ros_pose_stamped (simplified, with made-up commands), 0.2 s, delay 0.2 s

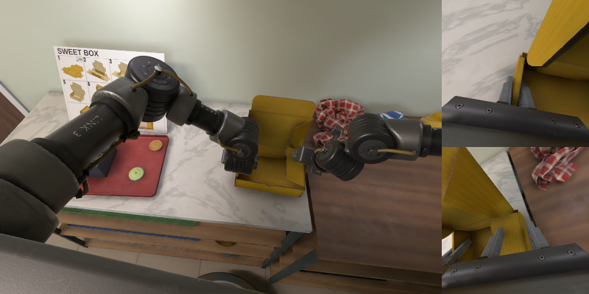R 559 -175 94, 58 12 -81, -1 -99 -16, 50. L 563 28 28, 59 2 -81, -1 -100 -3, 14. Base. Head 11 53. Camera 122 14 670, 59 11 -80, 19 -98 0
right_pose: {position: {x: 0.5593, y: -0.1754, z: 0.0937}, orientation: {x: -0.950, y: 0.030, z: -0.301, w: 0.074}}
right_gripper: {position: 0.0503}
left_pose: {position: {x: 0.5630, y: 0.0277, z: 0.0284}, orientation: {x: -0.951, y: 0.009, z: -0.307, w: 0.012}}
left_gripper: {position: 0.0137}
base: {forward: 0.0000, left: 0.0000, turn_left: 0.000}
head: {pan: 0.190, tilt: 0.923}

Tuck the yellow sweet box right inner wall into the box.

right_pose: {position: {x: 0.5599, y: -0.1709, z: 0.0616}, orientation: {x: -0.954, y: 0.005, z: -0.301, w: -0.002}}
right_gripper: {position: 0.0504}
left_pose: {position: {x: 0.5628, y: 0.0277, z: 0.0233}, orientation: {x: -0.948, y: 0.010, z: -0.318, w: 0.013}}
